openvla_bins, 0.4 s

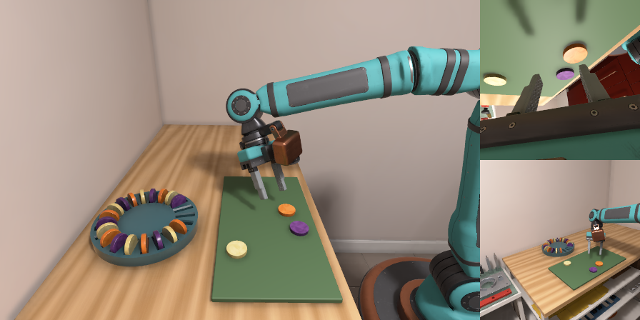R 83 77 690, 31 95 2, 78 -27 56, 57. Base. Camera 455, 1 -89 -45

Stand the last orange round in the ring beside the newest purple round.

148 142 136 101 141 111 133 128 128 128
